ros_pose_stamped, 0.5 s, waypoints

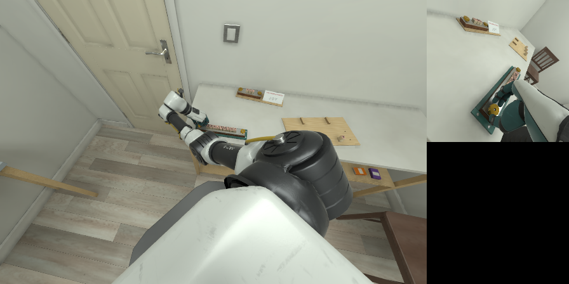R 485 -353 47, -1 0 -100, -63 -78 0, 23, tips 15 27 125, 24 64 125, 6 65 125, -10 43 56, -22 42 51. Base. Head -43 58. Camera 46 -50 708, 38 -35 -85, -68 -73 0
pose: {position: {x: 0.4847, y: -0.3528, z: 0.0471}, orientation: {x: -0.943, y: 0.333, z: 0.003, w: 0.001}}
gripper: {position: 0.0230}
thumb: {thumb_x: 0.0149, thumb_y: 0.0266, thumb_z: 0.1247}
index: {index_x: 0.0239, index_y: 0.0644, index_z: 0.1254}
middle: {middle_x: 0.0056, middle_y: 0.0647, middle_z: 0.1248}
ring: {ring_x: -0.0100, ring_y: 0.0435, ring_z: 0.0558}
little: {little_x: -0.0220, little_y: 0.0421, little_z: 0.0509}
base: {forward: 0.0000, left: 0.0000, turn_left: 0.000}
head: {pan: -0.746, tilt: 1.018}

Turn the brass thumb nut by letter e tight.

pose: {position: {x: 0.4840, y: -0.3532, z: 0.0505}, orientation: {x: -0.974, y: -0.226, z: 0.003, w: 0.000}}
gripper: {position: 0.0302}
thumb: {thumb_x: 0.0141, thumb_y: 0.0231, thumb_z: 0.1246}
index: {index_x: 0.0238, index_y: 0.0683, index_z: 0.1256}
middle: {middle_x: 0.0056, middle_y: 0.0680, middle_z: 0.1247}
ring: {ring_x: -0.0100, ring_y: 0.0404, ring_z: 0.0616}
little: {little_x: -0.0210, little_y: 0.0396, little_z: 0.0561}
base: {forward: -0.0001, left: -0.0001, turn_left: 0.000}
